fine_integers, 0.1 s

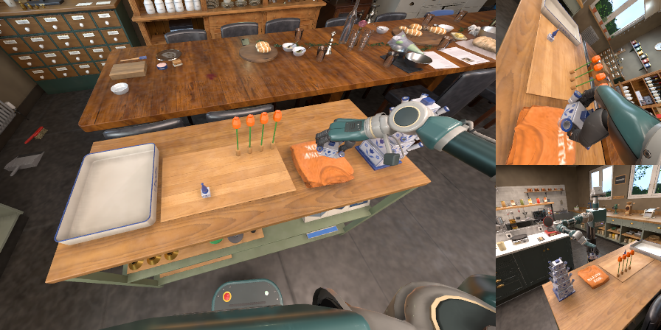R 508 -315 186, 29 -3 -96, 36 93 8, 42, tips 15 18 124, 23 75 125, 6 75 125, -10 42 56, -22 42 51. Base. Camera 126 -11 642, 59 -4 -81, -7 -100 0
50833,-31459,18580,5413,27913,347,4202,1523,1833,12434,2304,7532,12531,586,7538,12531,-1009,4232,5595,-2183,4163,5071,0,0,0

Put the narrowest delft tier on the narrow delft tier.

51092,-36099,21701,7588,27404,25,2746,1733,5041,11525,2165,5779,12153,549,6008,12100,-1056,4183,5657,-2144,4164,5066,5,-20,2
